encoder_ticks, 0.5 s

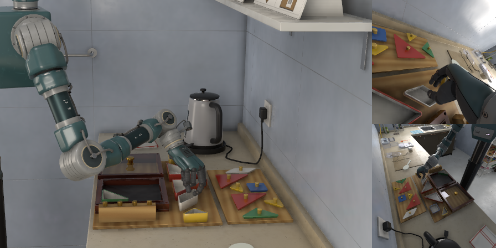R joints 12 26 -28 102 -11 -99 85, 488 -239 63, 2 -4 -100, 49 -87 4, 14, tips 15 32 125, 24 61 125, 6 62 125, -10 40 66, -21 39 59. Torso joints 818. Base. Camera -150 -1790 744, 35 90 -27, 93 -36 2
2184,2340,1724,3212,1918,925,3015,14,15,32,125,24,61,125,6,62,125,-10,40,66,-21,39,59,818,0,0,2048

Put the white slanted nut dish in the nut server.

2181,2335,1720,3200,1913,935,3020,14,16,32,125,23,61,125,6,61,125,-10,41,65,-21,40,59,818,0,0,2048
